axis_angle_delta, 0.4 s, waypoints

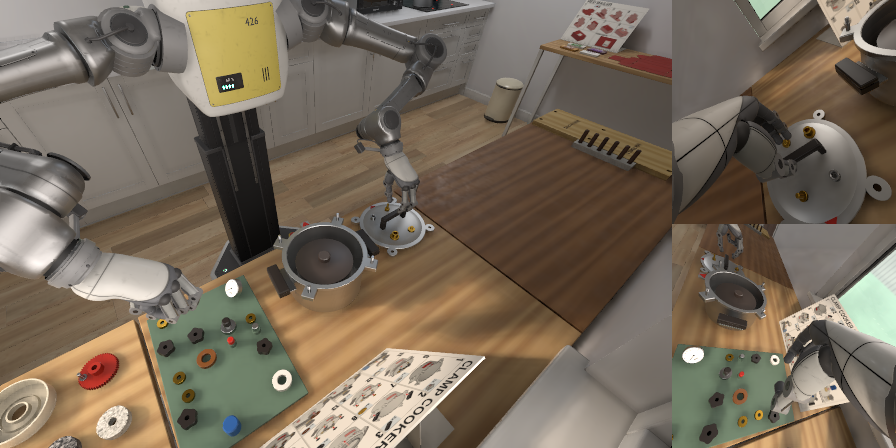R 587 -391 234, 0 0 -100, 58 81 0, 19, tips 16 26 122, 17 75 123, 7 47 80, -11 43 71. L 526 230 98, 0 0 -100, -100 1 0, 34, tips 14 -26 134, 25 -75 136, 7 -76 135, -11 -44 72. Base. Camera 956 -342 703, -55 44 -71, 61 79 2

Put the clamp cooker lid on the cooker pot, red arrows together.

right position: 0.0 0.0 0.0; gripper: 1.9; thumb: 0.0 -0.1 -0.1; index: 0.0 0.0 0.0; middle: 0.0 0.0 0.0; ring: 0.0 0.0 0.0
left position: 0.0 0.1 -2.7; rotation: -0.65 -0.29 -0.71 0.2; gripper: 3.0; thumb: 0.0 -0.3 0.0; index: 0.0 0.4 0.0; middle: 0.0 0.2 0.0; ring: 0.0 0.0 0.0
base: 0.0 0.0 0.0
